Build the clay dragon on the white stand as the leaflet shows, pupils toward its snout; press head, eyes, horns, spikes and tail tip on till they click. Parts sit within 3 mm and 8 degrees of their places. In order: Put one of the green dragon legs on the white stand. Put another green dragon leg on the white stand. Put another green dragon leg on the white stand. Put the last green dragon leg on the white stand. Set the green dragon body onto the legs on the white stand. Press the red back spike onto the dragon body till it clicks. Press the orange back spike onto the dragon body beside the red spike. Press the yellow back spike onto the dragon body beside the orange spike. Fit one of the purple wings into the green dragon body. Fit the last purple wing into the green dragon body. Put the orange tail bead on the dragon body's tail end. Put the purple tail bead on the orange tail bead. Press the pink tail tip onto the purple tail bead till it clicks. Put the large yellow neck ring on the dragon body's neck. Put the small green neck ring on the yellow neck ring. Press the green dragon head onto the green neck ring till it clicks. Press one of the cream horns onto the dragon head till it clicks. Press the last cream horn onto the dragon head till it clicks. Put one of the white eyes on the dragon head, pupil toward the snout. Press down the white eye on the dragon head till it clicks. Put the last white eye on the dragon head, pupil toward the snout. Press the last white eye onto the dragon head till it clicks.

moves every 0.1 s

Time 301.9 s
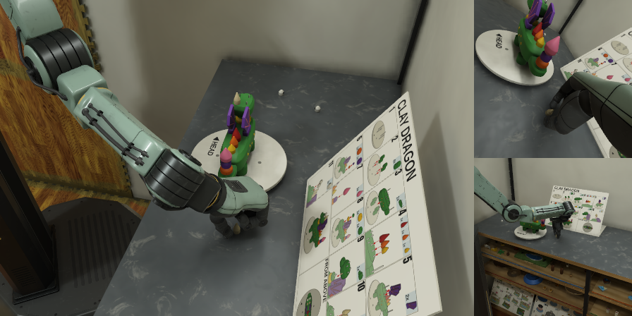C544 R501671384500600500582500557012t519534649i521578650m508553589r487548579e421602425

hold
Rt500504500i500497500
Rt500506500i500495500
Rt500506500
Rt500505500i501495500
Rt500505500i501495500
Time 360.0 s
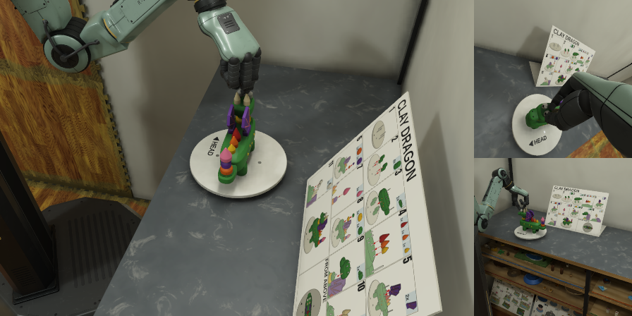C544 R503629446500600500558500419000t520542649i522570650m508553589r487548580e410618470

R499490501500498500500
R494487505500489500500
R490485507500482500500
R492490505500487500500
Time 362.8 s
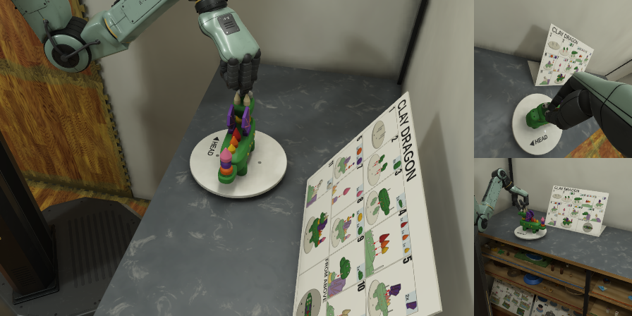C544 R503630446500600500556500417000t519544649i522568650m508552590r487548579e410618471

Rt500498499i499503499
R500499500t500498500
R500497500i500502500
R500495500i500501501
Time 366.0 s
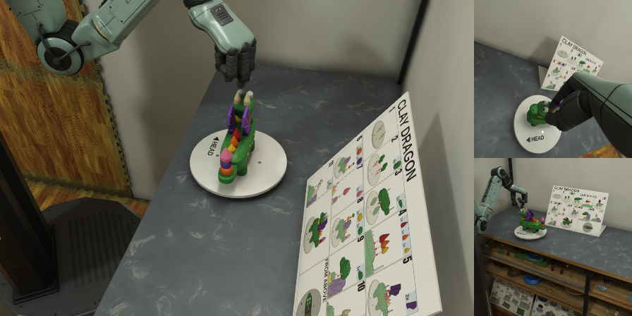C544 R500625448500600501572500431002t519542648i521574651m508553590r487548579e407619470

R500491500
hold
Ri500499500
hold
R500499500t500497500i500502500
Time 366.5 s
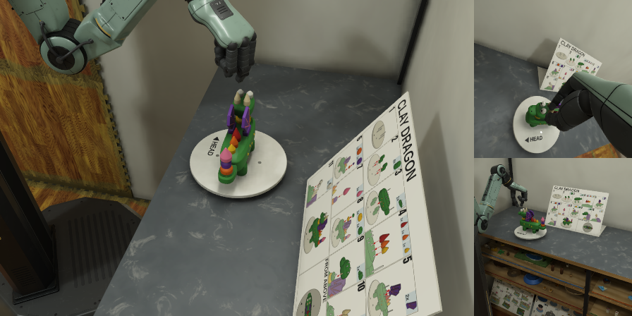C544 R500623448500600501572500431000t519542648i521571650m508553590r487548579e408619469

R500491500t500494500i499506500
R501482500t500491500i499509500
R506475498500501500500t500489500i498511500
R510473495500502500500t500490500i499510500
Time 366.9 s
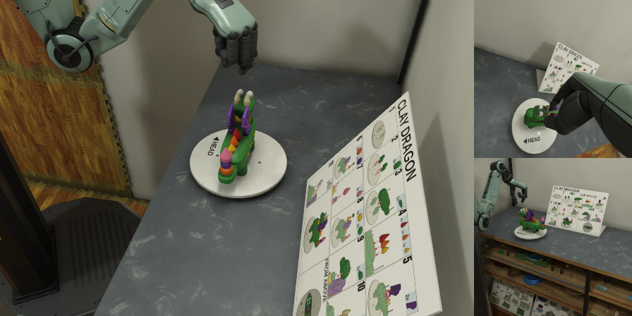C544 R501616447500600501572500430014t519533648i520579650m508553590r487548579e414617469

R513480493500502501500
R513489493500502501500
R507496496
R502499499
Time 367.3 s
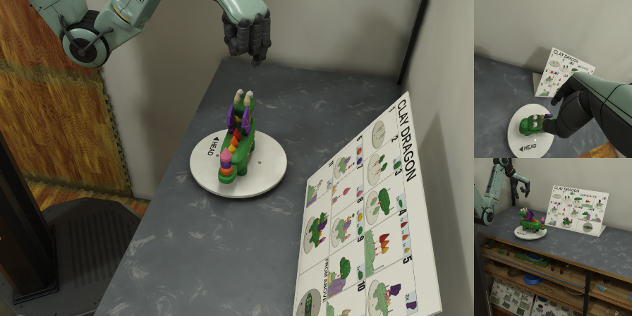C544 R506610445499600501570501428023t519527648i520586650m508553590r487548579e422614468

hold
hold
hold
R500500500
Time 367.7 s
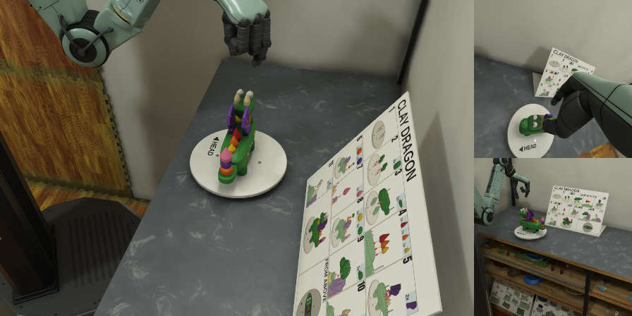C544 R506610445500600501570501428023t519527648i520586650m508553590r487548579e422614468

hold
hold
hold
hold
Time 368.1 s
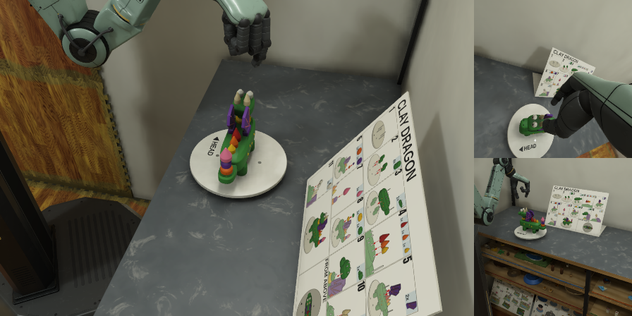C544 R506610445500600501570501428023t519527648i520586650m508553590r487548579e422614468

hold
hold
hold
hold
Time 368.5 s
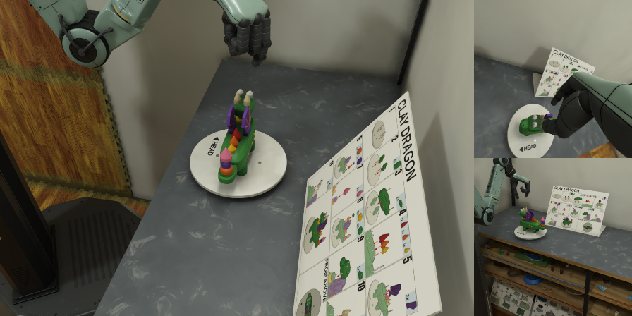C544 R506610445500600501570501428023t519527648i520586650m508553590r487548579e422614468

done
